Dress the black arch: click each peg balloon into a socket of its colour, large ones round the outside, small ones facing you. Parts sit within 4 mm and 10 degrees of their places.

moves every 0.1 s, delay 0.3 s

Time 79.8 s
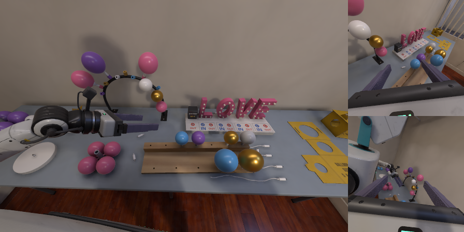C545 R556521265416507554551475583128e614591216 L477587328571554545566471430108e370565253 E509545

L547512478504515509500
L548513478504515509500
L548514478504514508500e545512533
L548515480504512506500e544508528
L547516481503510505500
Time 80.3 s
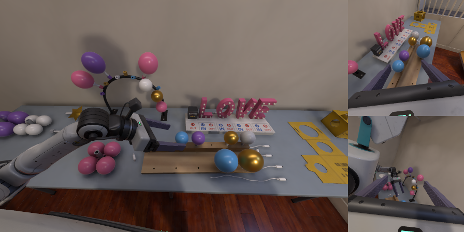C545 R556522265416507554551475582128e613591216 L504594315572563528545489411108e391583273 E509545

L546517484502508504500
L544518487501505503500
L534516492
L521513497500501500500
L510507500
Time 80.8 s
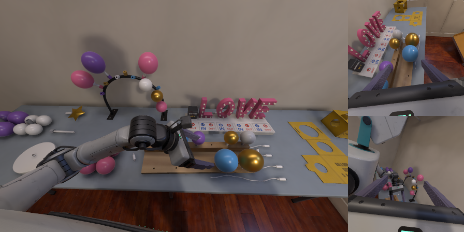C545 R556521265416507554551475583128e614591216 L531602304569570517525499403108e417589287 E509545

hold
L500500500
hold
L500501500
L505505501
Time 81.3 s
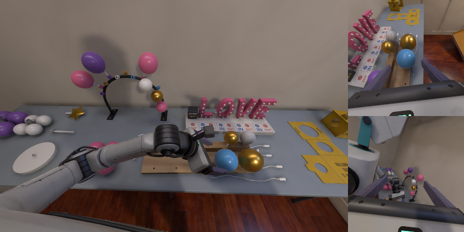C545 R556521265416507554551475583128e614591216 L542608302569571516523500403108e427592287 E509545

L512512503
L521521505
L528529506
L529530506
L525526506
L519520505
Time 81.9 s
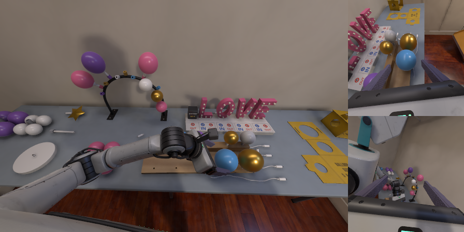C545 R556521265416507554551475583128e614591216 L547614303569571516523500403108e431593286 E509545

L513514503
L507507502
L502502501
hold
L500500500500500500480
